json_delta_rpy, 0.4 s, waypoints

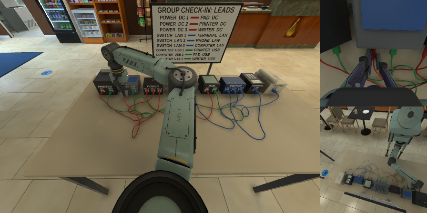R 787 218 848, 3 0 -100, 3 -100 0, 9. Base. Head 0 46. Camera 237 0 1295, 70 0 -72, 0 -100 0

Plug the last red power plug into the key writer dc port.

{"arm": {"position": {"x": 9.9, "y": 0.8, "z": -0.4}, "rotation": {"roll": 0.0, "pitch": -0.1, "yaw": 0.0}, "grip": 0.00}, "base": {"forward": 0.0, "left": -0.2, "turn_left": 0.0}, "head": {"pan": 0.1, "tilt": 0.0}}
